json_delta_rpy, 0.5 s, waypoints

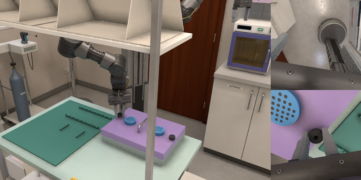R 353 -404 88, 0 1 -100, -32 -95 -1, 26. L 400 412 511, 0 0 -100, 0 -100 0, 110. Base. Camera 1314 -958 760, -75 51 -43, 56 83 1

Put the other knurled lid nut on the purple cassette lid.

{"right": {"position": {"x": -0.3, "y": -2.5, "z": 0.8}, "rotation": {"roll": -0.4, "pitch": 0.0, "yaw": -63.4}, "grip": 0.16}, "left": {"position": {"x": -0.5, "y": -0.6, "z": 0.3}}}
